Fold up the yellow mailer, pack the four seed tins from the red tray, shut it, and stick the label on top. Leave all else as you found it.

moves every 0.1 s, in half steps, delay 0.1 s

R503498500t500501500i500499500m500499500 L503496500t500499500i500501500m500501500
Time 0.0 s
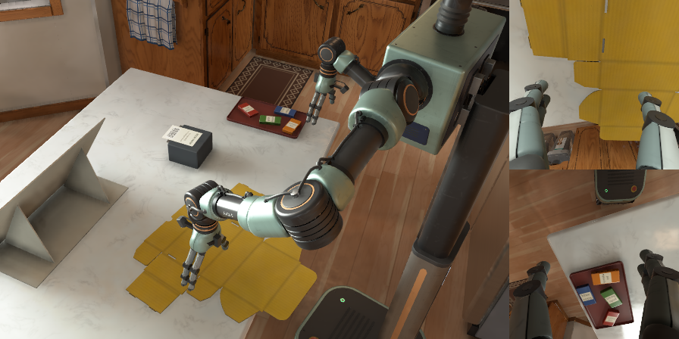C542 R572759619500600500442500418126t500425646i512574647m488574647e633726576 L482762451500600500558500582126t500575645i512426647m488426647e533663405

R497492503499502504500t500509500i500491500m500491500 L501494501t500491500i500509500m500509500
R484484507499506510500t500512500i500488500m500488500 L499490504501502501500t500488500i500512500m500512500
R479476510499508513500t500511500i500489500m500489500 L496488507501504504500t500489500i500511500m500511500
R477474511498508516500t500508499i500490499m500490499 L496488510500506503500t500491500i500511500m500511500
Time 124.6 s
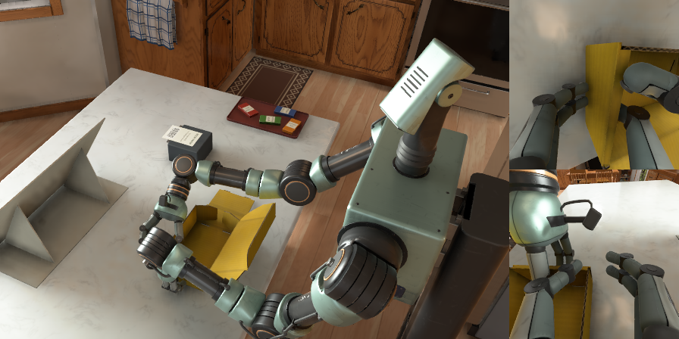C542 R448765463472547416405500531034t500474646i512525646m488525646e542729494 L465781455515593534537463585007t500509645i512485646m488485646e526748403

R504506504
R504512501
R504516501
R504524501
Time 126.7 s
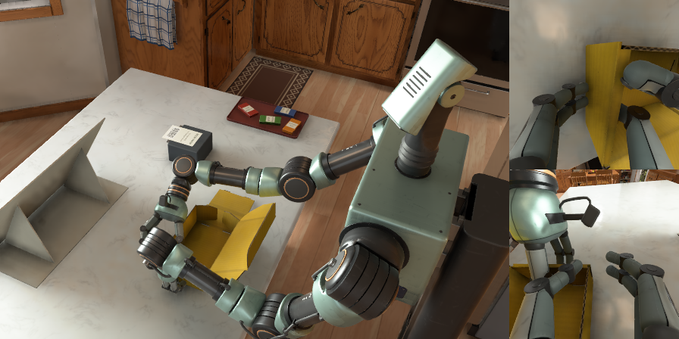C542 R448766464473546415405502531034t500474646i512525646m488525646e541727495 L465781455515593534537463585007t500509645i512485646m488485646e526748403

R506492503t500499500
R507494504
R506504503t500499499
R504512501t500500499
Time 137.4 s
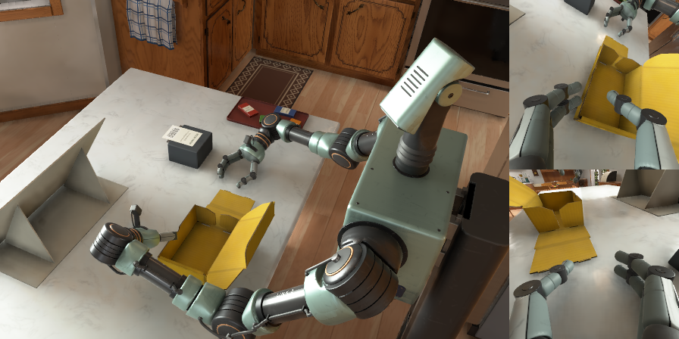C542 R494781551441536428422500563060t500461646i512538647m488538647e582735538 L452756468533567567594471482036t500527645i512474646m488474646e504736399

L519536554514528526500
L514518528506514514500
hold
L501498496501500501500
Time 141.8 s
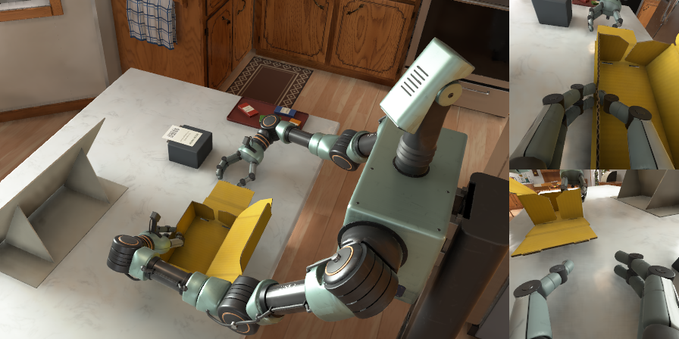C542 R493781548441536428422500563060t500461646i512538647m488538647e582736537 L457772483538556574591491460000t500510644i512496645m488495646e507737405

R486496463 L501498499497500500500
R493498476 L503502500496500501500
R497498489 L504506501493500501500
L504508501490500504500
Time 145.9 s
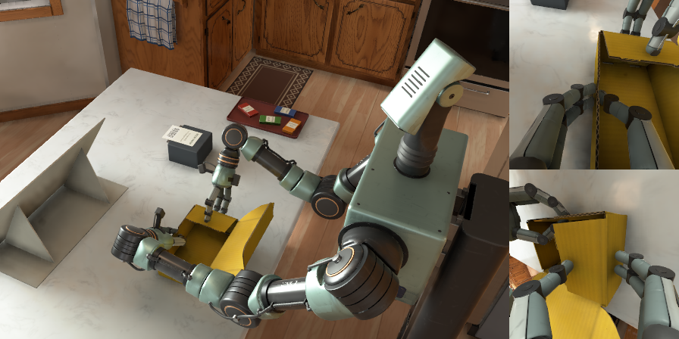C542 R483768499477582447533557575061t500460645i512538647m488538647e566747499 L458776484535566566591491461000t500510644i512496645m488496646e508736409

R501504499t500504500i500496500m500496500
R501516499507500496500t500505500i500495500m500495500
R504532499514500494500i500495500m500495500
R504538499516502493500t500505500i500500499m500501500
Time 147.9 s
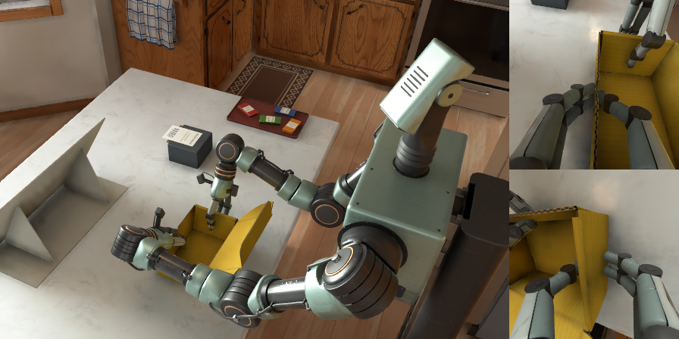C542 R484778500484591463537541583025t500479644i512521646m488521645e564747492 L458775484535566566592491461000t500510644i512496645m488496646e508736408

R501502504504498499500t500509497i500488497m500489497
R501504504504500499500t500511496m500489497
R503506506t500512496i500488497m500489497
R504506507t500514495i500488496m500488496
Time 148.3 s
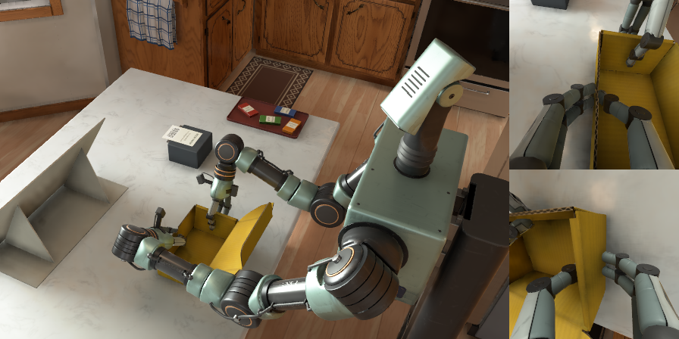C542 R485779501485592465537538585021t500480644i512518645m488518645e564747492 L458776484534566566592492461000t500510644i512496645m488496646e509736409

R506506509t500515495i500488496
R504508510497500500500t500517494
R506508511496500501500
R506508511494500503500t500519493i500488496m500488496
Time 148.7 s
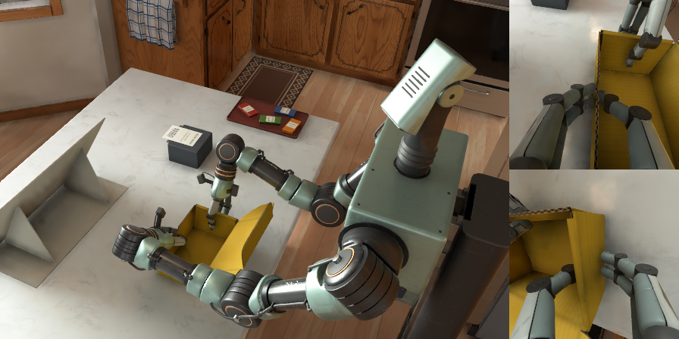C542 R485779502484592464537539584020t500479644i512516645m488516645e565747493 L458776484534566567592492461000t500510644i512496645m488496646e509736409

R507508510494500503500t500520492
R507508510494502500500t500521491i500488495m500488496
R507508510497502500500t500522491
R506508509t500523490i500488495m500488496
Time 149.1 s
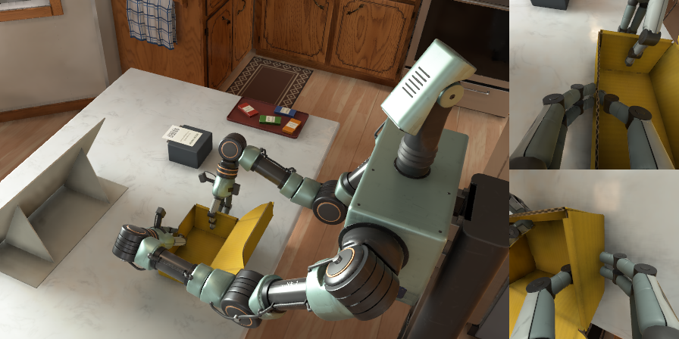C542 R485780503482590460536544582020t500478645i512515645m488515645e566748496 L458776485534566567592492461000t500510644i512496645m488496646e509736409

R506508509501500499500t500524489
R504508507503500497500
R506508506
hold
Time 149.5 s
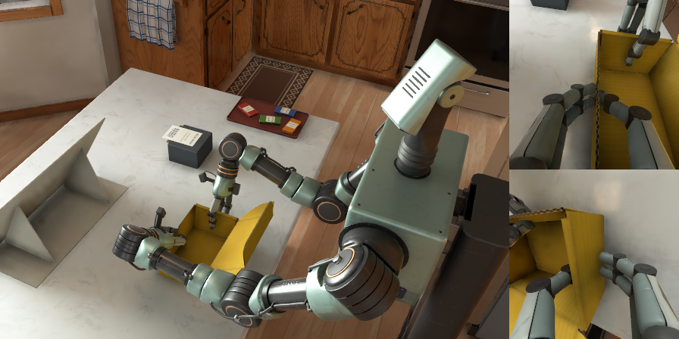C542 R485780503482590460535544583020t500478645i512515645m488515645e566748496 L458776485534566567592492461000t500510644i512496645m488496646e509736409

hold
R501502499504502496500t500514495i500493497m500493497
R500496492507502496500t500501500i500499500m500499500
R499498490511500494500t500498500i500501500m500501500 Lt500478488i500514493
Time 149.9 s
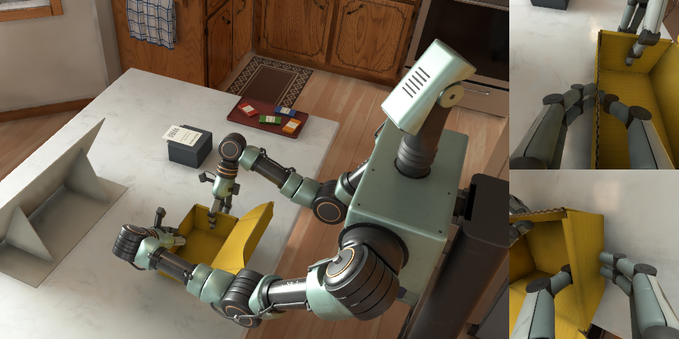C542 R485779503483591461536542583020t500479644i512515645m488515645e566748495 L458776485534566567592492461000t500510644i512496645m488496646e509736409

R499502490513500493500
R500504492510500496500
R500504494
hold
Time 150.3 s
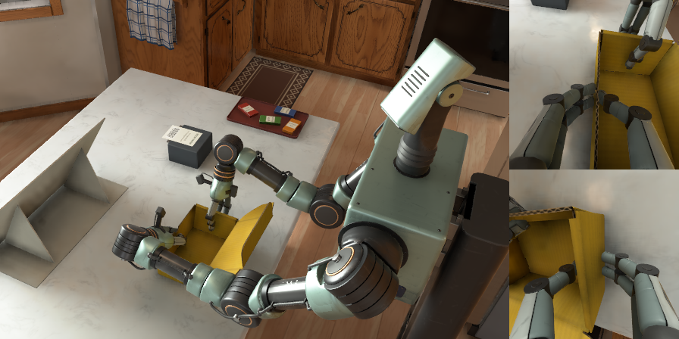C542 R485780502486594469538534586025t500476645i512518645m488518645e563747490 L458776485534566566592492461000t500510644i512496645m488495646e509736409

L503502500
hold
Rt500502500
Rt500503500i500500501m500500501
Rt500512496i500493498m500493498
R503504500497500500500t500521492i500486495m500486495
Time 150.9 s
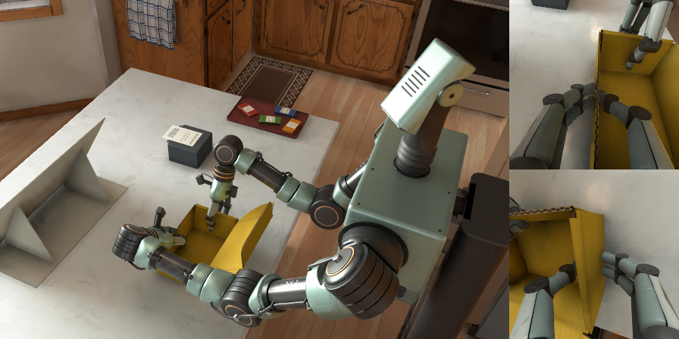C542 R485780502486594469538534586025t500476645i512518645m488518646e563747490 L458776485534566566592492461000t500510644i512496645m488495646e509736409

R503504503493500501500t500522490i500482493m500482493
R506502506489500506500t500521491i500482493m500482493
R506500509486500506500i500483494m500483494
R506500509484500507500t500522491i500484495
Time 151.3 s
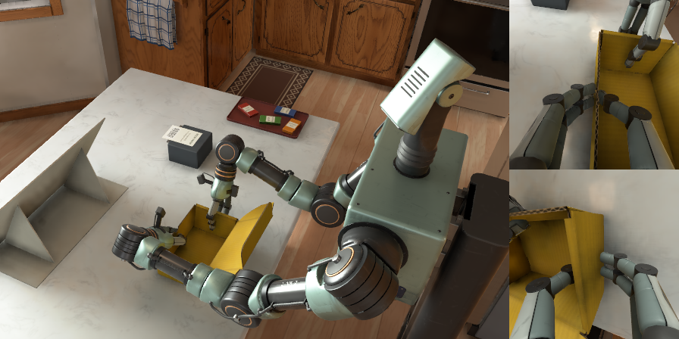C542 R485780502484592464537539584019t500479644i512515644m488515644e565747492 L458776485534566567592492461000t500510644i512496645m488496646e509736409

R506498509486500506500i500486495m500485495
R507498507487500504500
R506498506490500504500t500525489m500487495
hold
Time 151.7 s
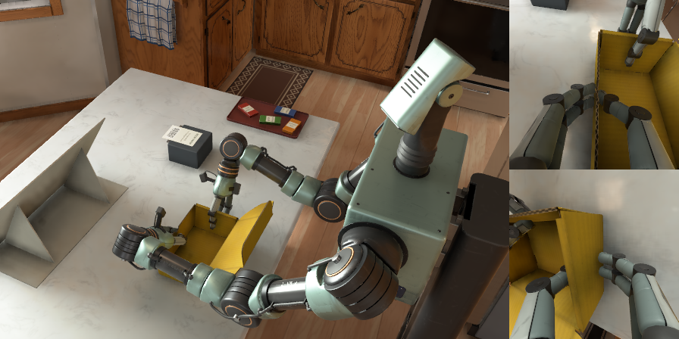C542 R485780503481588456535548581020t500477645i512513644m488513644e567748497 L458776485534566567592492461000t500510644i512496645m488496646e509736409

hold
hold
hold
hold
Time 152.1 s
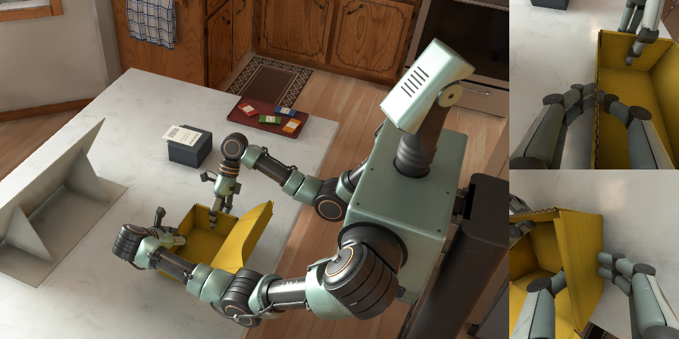C542 R485780503480587456535549580018t500479645i512513644m488513644e568748498 L458776485534566567592492461000t500510644i512496645m488496646e509736409

hold
hold
hold
R501496499504500499500t500519492i500490497m500490497
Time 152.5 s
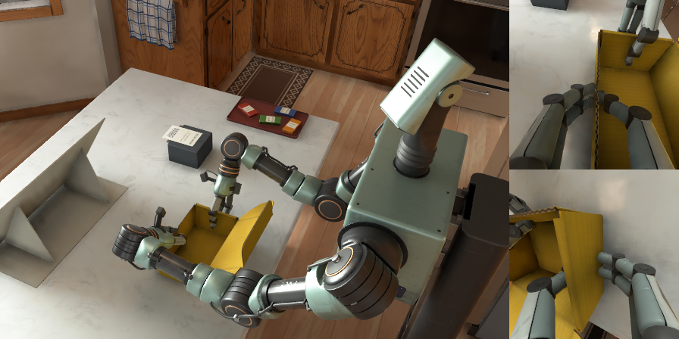C542 R485780503480587456535549580017t500479645i512513644m488513644e568748498 L458776485534566567592492461000t500510644i512496645m488496646e509736409

R499494493511500494500t500507498i500496499m500496499
R497496491517500492500t500499500i500501500m500501500
R496498490518500493500t500497500
R499500490516500493500t500498500
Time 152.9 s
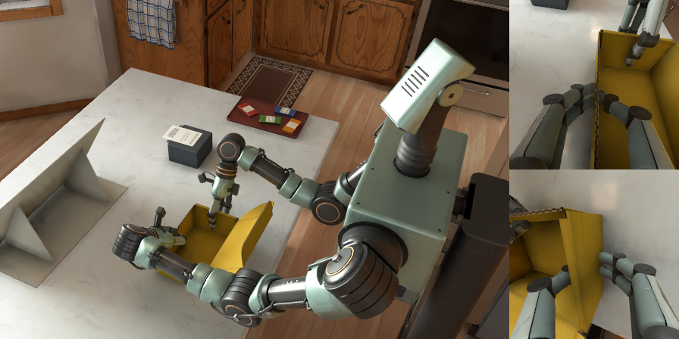C542 R485780503484592464537539584019t500479645i512515645m488515645e565747494 L458776485534566566592492461000t500510644i512496645m488496646e509736409

R499502493511500494500
hold
hold
Rm500498499
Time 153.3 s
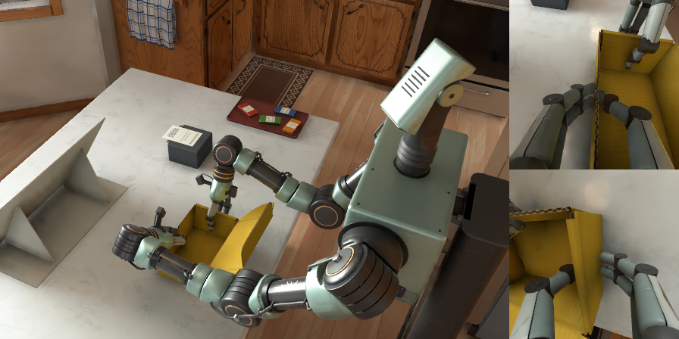C542 R485780502487595470538532587023t500476645i512516645m488516645e563746490 L458776485534566566592492461000t500510644i512496645m488495646e509736409

Ri500498499
Rt500503500i500500501m500500501
R501502499t500513496i500494499m500494499
R501502501t500521492i500487496m500487496
Rt500522490i500483493m500483493
R503502503499500501500t500523490i500483493m500483493
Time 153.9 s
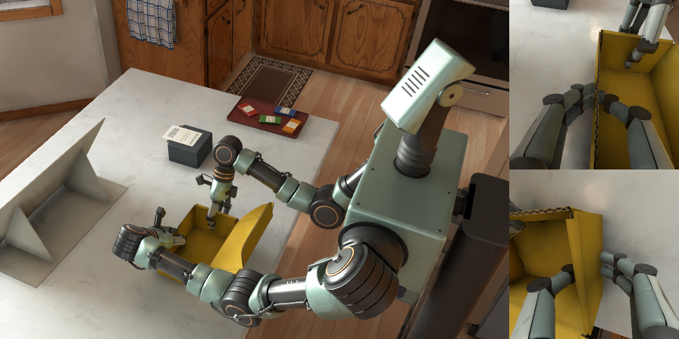C542 R485780502487595470538532587019t500480644i512515645m488515645e563746490 L458776485534566567592492461000t500510644i512496645m488495646e509736409

R503502506496500504500i500483493
R504502507493500504500i500484494m500484494
R506502509490500504500
R504502507489500503500
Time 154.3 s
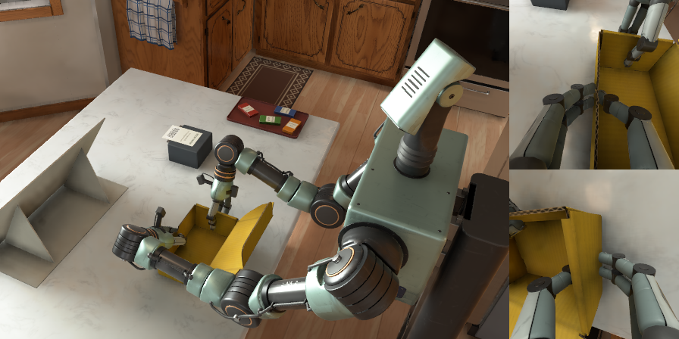C542 R485780503485594468537535586015t500481644i512513644m488513644e564747491 L458776485534566567592492461000t500510644i512496645m488496646e509736409

R506502509490500504500
R506502509490500504500
Ri500487495m500488495
R504500504496500501500
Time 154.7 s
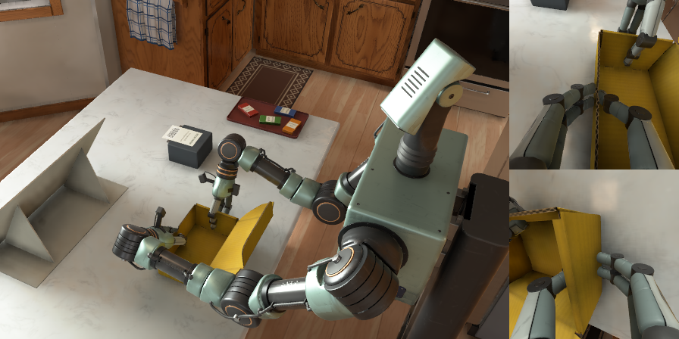C542 R485781503483591461536542583014t500480644i512511644m488511644e566748496 L458776485534566567592492461000t500510644i512496645m488496646e509736409

hold
hold
hold
R504498504499502501500
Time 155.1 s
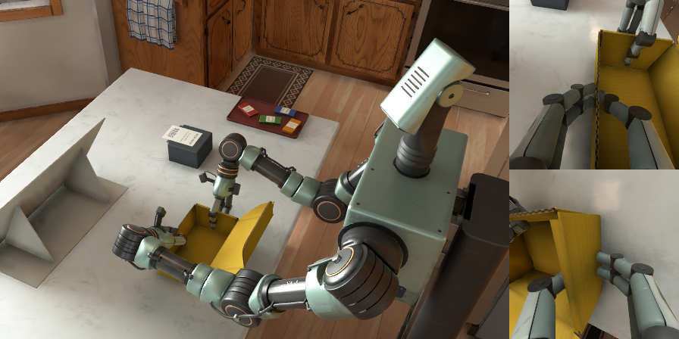C542 R485781504482590460536544582013t500481644i512511644m488511644e567748496 L458776485534566567592492461000t500510644i512496645m488496646e509736409

R504496504496502501500
R504492504494500503500
R504490504491500503500
hold
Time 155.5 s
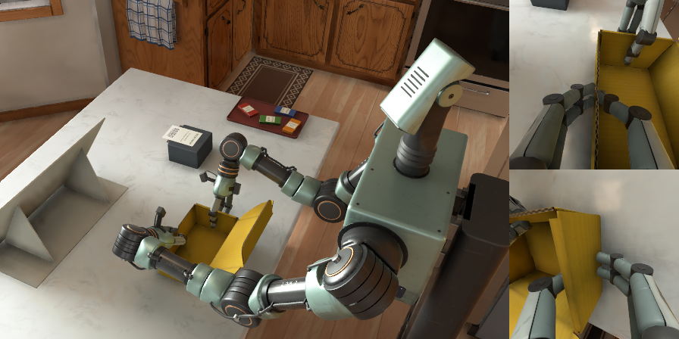C542 R485780504481589458536546581012t500482644i512511644m488511644e567748497 L458776485534566567592492461000t500510644i512496645m488496646e509736409

R504492501494500503500
R504492501
hold
hold
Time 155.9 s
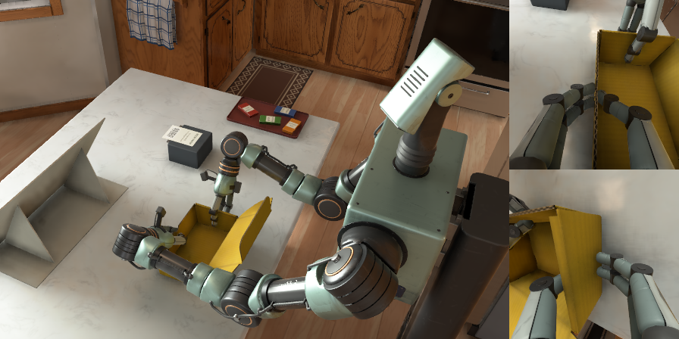C542 R486780504481588456536548580010t500484644i512511644m488511644e568748499 L458776485534566567592492461000t500510644i512496645m488496646e509736409

hold
hold
R501496499504500501500t500510496i500493497m500494498
R500498494511500497500t500499500i500499500m500499500
R500500492517500494500i500501500m500501500
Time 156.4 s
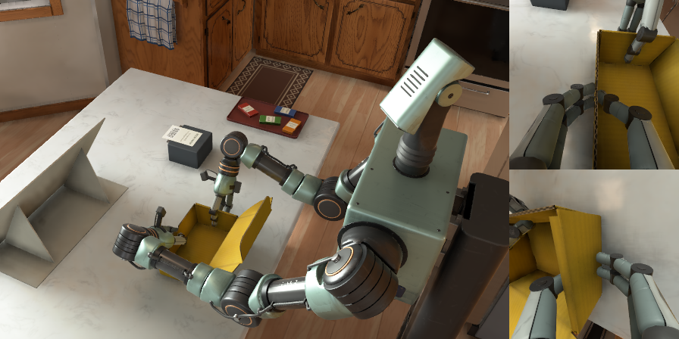C542 R486780504482588457536547581010t500484644i512511644m488511644e567748498 L458776485534566567592492461000t500510644i512496645m488496646e509736409

R499500490517498494500i500501500m500501500
R499502490514498494500
R499502493511500494500
R500502497t500501500
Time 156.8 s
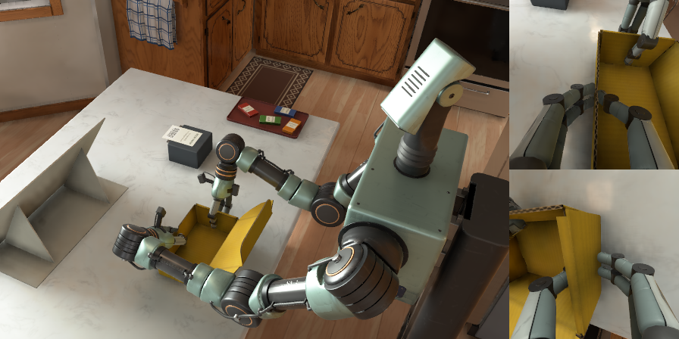C542 R486780503486594468537535586013t500483644i512513645m488512644e564747492 L458776485534566566592492461000t500510644i512496645m488496646e509736409

hold
hold
hold
R500500500t500501502i500504502m500505502
R501502501
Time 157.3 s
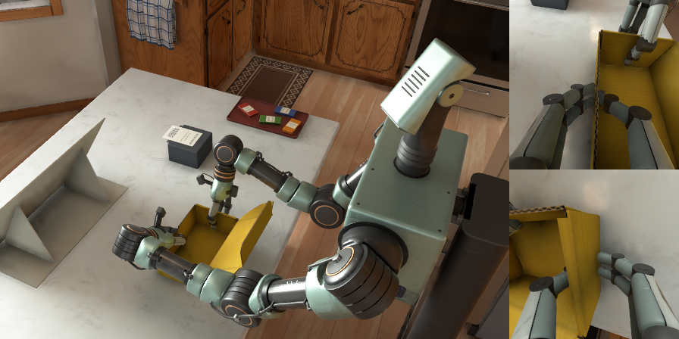C542 R485781503487595470538532587012t500483644i512513645m488512644e564747490 L458776485534566566592492461000t500510644i512496645m488496646e509736409

R503500503t500502501
R504500504497500503500t500505500
R506498506493500504500t500505498i500496499m500497500
R506496506490500504500t500515494i500489496m500490497
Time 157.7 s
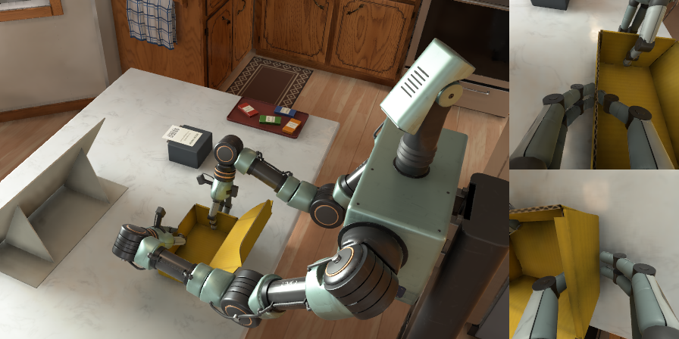C542 R485781503487594469537534586016t500484646i512516647m488517646e564747491 L458776485534566567592492461000t500510644i512496645m488496646e509736409

R504496507490500504500t500523488i500482493m500483494
R504496507489500506500t500524487i500484493m500484493 Li500515492m500518490
R506494506487500504500t500524487i500484493m500485494
R506492506490500504500
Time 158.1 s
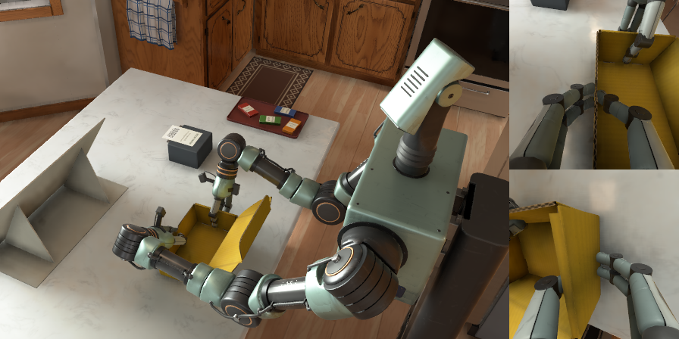C542 R486781504483591462536541584006t500488645i512510645m488511644e566748495 L458776485534566567592492461000t500510644i512495645m488496646e509736409

hold
hold
R503498500500500500500
R503502500503500500500
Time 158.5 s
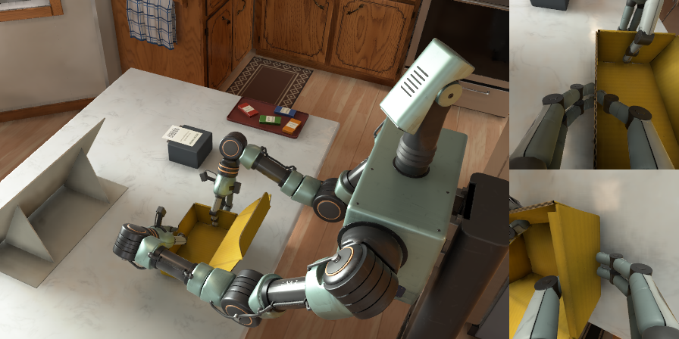C542 R486780505483590459536544582006t500487645i512510645m488511644e567748497 L458776485535566567592492461000t500510644i512495645m488496646e509736409

R503502500504500499500
hold
R503500500500500500500
hold
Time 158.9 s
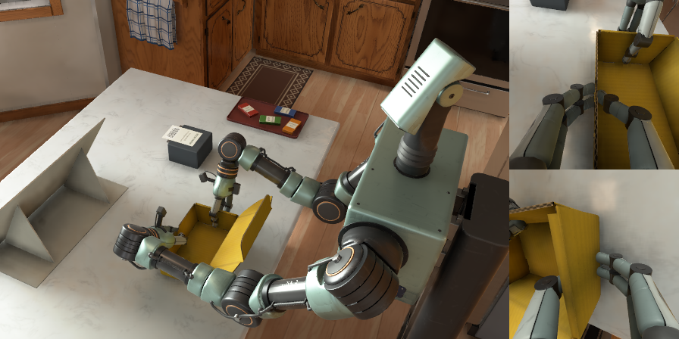C542 R486781504484591462536541584006t500487645i512510645m488510645e566748496 L458776485534566567592492461000t500510644i512495645m488496646e509736409

hold
L501498499500500500500
hold
hold
hold
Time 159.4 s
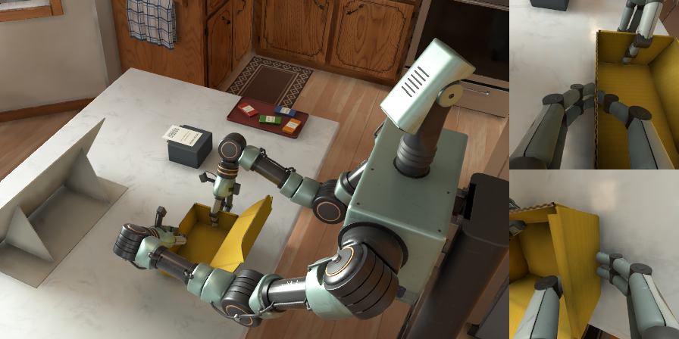C542 R486781504484591463536541584006t500487645i512510645m488510645e566748496 L458775485535566567592492461000t500510644i512495645m488496646e509736409

L503498500
hold
L501498499
hold
Lt500479489m500517491
R501498499500500500500t500519490i500488495m500490496 Lt500490495i500508496m500508496
Rt500516492i500491497m500492497 Lt500501500i500499500m500499500
R501498499501500499500t500514494i500492498m500494498 L506484511503500500500t500502500i500498500m500498500
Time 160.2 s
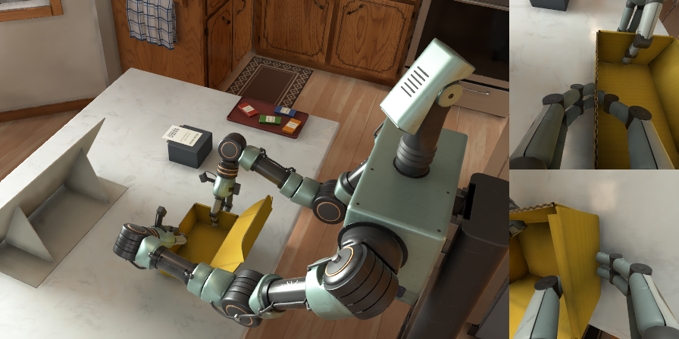C542 R486781504484591463536540584006t500488645i512510645m488510645e566748495 L459775485534566567592492461000t500510644i512495645m488496646e509736409

Rt500513494i500493498m500495498 L513458530508502500500t500503500i500497500m500497500
R501498499503500500500t500511495i500493498m500495498 L521444550518506499500t500503500i500496500m500497500
R501498499503500500500t500509496 L525444562528508497500t500509500i500489500m500488500
R503498497t500508497i500493497 L529458569530508496500t500515501i500483501m500482500
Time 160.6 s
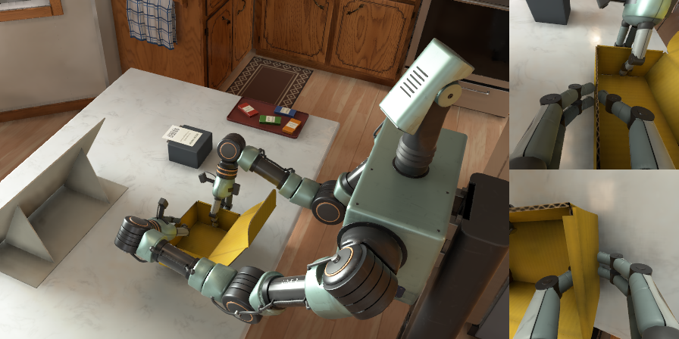C542 R486781505485592465537539585006t500489644i512511646m488512645e566748495 L460769491536562570591494459004t500513645i512492646m488493646e510735412

Rt500507497m500494498 L531470571525506497500i500485501
Ri500494498m500495498 L526486558518504499500t500507501
Ri500495498 L518496535
L510500516i500498500
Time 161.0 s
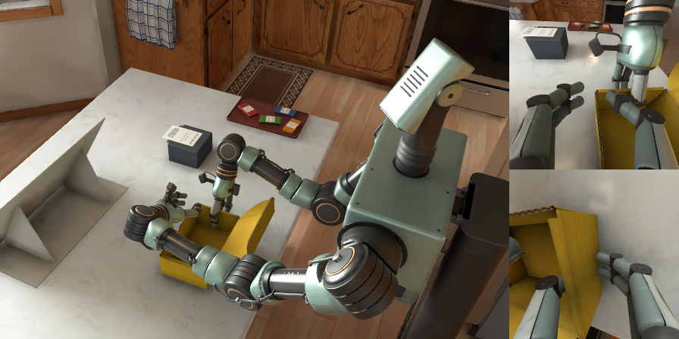C542 R486781504485593465537538585007t500488645i512511645m488512645e566748494 L466762506541547578589500454034t500527646i512476647m488476646e510732418

hold
Rm500496499
hold
hold
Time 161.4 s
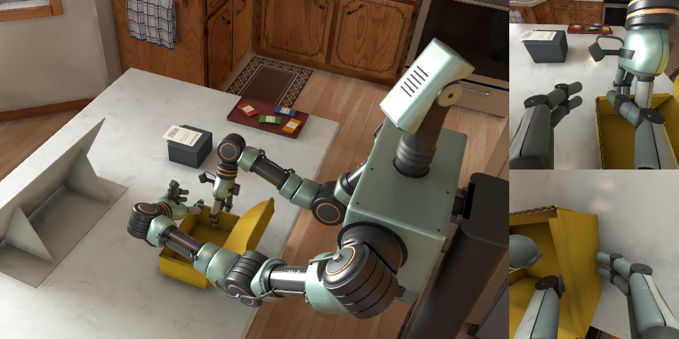C542 R486781504485593465537538585007t500488645i512511645m488512645e566748494 L467763508541547578589500454035t500527646i512475647m488475646e510732419

L503504497500498500500
L501512499500494500500
L503516500
L503516500
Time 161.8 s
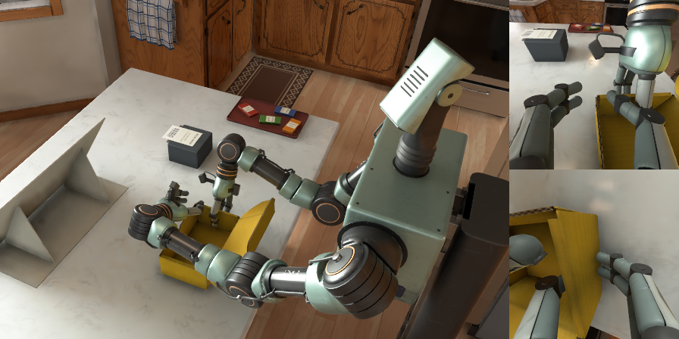C542 R486781504485593465537538585007t500488645i512511645m488512646e566748494 L467764508539547579590500455035t500527646i512475647m488475646e511732418

L501516499
L500520497
L501526496
L500532494t500499499
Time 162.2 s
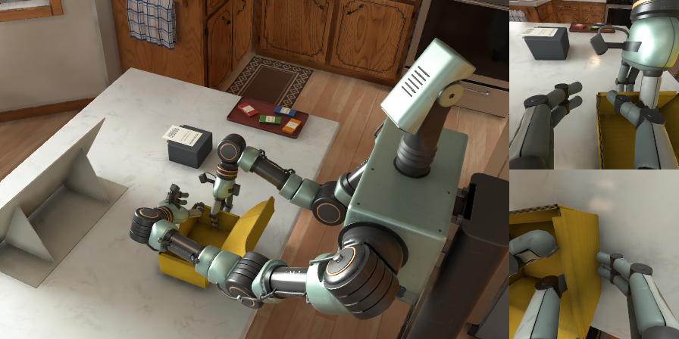C542 R486781504485593465537538585007t500488645i512511645m488512646e566748494 L467766508539546580590500456036t500528646i512475647m488475646e511732418

L500534494t500498499
L501534496
Lt500497500
Lt500497501
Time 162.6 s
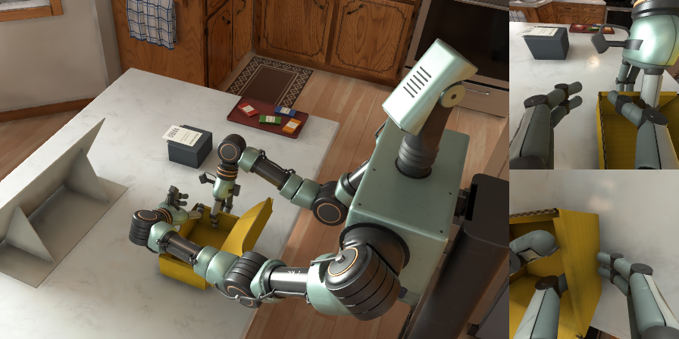C542 R486781504485593466537538585007t500488645i512512645m488512646e565747494 L467767508540544580590499456036t500528645i512475647m488475646e509731418

Lt500496501
hold
hold
Rt500507497m500494498 L501504496t500496500
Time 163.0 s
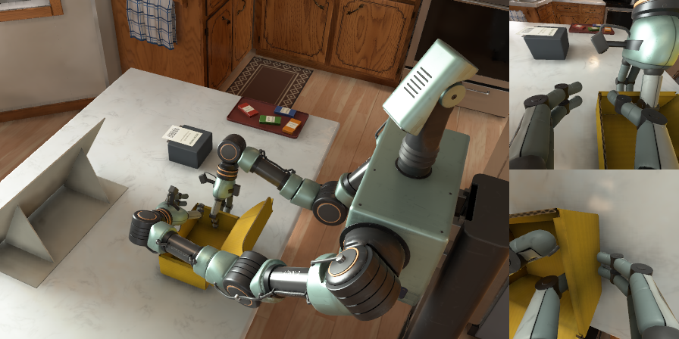C542 R486781504485593466537538585007t500488645i512511645m488512646e565747494 L467767508540544580590498456036t500528645i512475647m488475646e509731418

L499476490496498507500t500495500
L492454477t500498500
R504494499 L488452456t500501500
R510496501500502500500 L486456443t500502500
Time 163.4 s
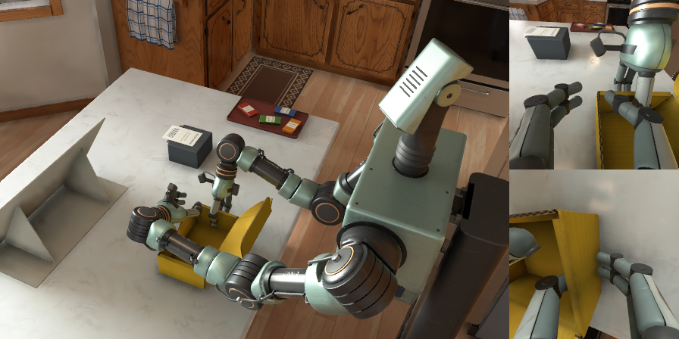C542 R485781505485593465537538585007t500487645i512511645m488512646e565748494 L465763506539547579590499457032t500524645i512475647m488475646e511733417

R511496509 L483460438t500502500
R515498524500504500500 L478464423
R522500540500506500500 L471468405
R531500551500510500500 L468470397
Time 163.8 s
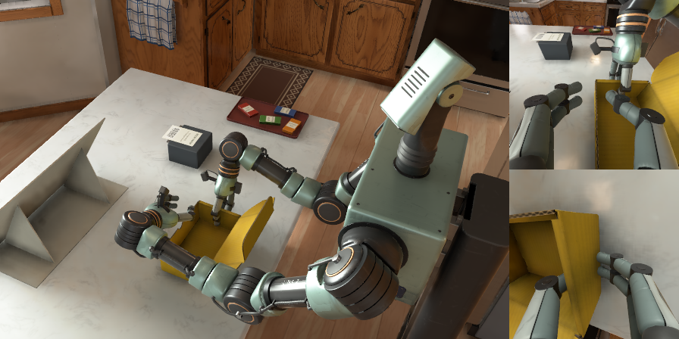C542 R488781507484593466538538585007t500487645i512511645m488512646e567748496 L461755492538547580590500457034t500526645i512475647m488475646e510736409

R539498560500510500500 L470468395
R545498568500512500500 L472466395
R549498578499514501500 L475468398
R550498585499514501500 L496482422507502507500
